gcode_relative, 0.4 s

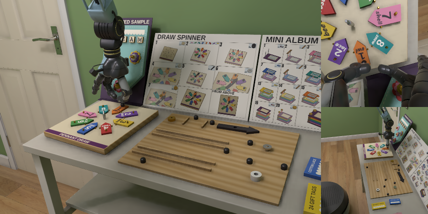R 826 5 54, 4 6 -100, 44 89 7, 17, tips 0 -22 158, 30 117 163, 0 19 160, -30 117 163. Camera -135 -589 495, 84 36 -40, 36 -93 -8

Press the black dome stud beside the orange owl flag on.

G91 G1 X4.1 Y8.2 Z-15.5 A0.0 B0.0 C0.0 S19.2
M100 (index) 0.0 3.3 -2.7
M100 (ring) 0.0 2.4 -1.6
